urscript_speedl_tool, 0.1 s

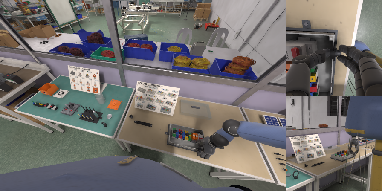R 442 853 155, -1 100 -3, -25 -4 -97, 20, tips 0 -21 176, 15 21 178, -15 20 178. Base. Camera 906, 0 77 64, 100 1 0

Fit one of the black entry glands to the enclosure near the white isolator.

speedl(in_tool([0.003, 0.003, 0.017, 0.00, 0.00, 0.00]), a=5)
rq_move(247)
set_thumb([0.000, 0.000, 0.000])
set_index([0.000, 0.000, 0.000])
set_middle([0.000, 0.000, 0.000])
set_base([0.000, 0.000, 0.00])
